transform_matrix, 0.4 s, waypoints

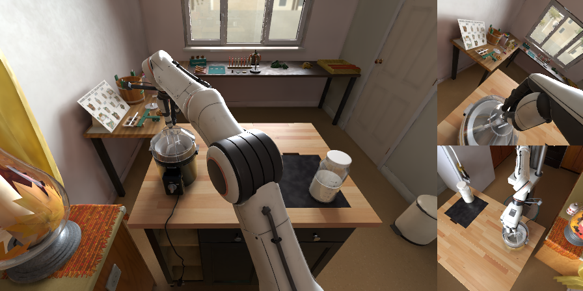R 747 359 1226, -1 3 -100, 100 6 0, 0, tips 22 56 177, 34 73 178, 9 77 178, -14 57 94, -30 56 85. Base. Head 0 38. Camera 28 158 1663, 79 0 -62, 0 -100 0
matrix: -0.063 0.998 -0.006 0.747 0.998 0.063 0.025 0.359 0.026 -0.004 -1.000 1.226; gripper: 0.000; thumb: 0.022 0.056 0.177; index: 0.034 0.073 0.178; middle: 0.009 0.077 0.178; ring: -0.014 0.057 0.094; little: -0.030 0.056 0.085
base: 0.000 0.000 0.000
head: -0.002 0.662

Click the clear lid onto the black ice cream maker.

matrix: -0.066 0.998 -0.010 0.739 0.998 0.067 0.019 0.361 0.019 -0.009 -1.000 1.207; thumb: 0.024 0.079 0.168; index: 0.031 0.062 0.174; middle: 0.008 0.065 0.173; ring: -0.014 0.057 0.090; little: -0.030 0.056 0.081
head: -0.014 0.665
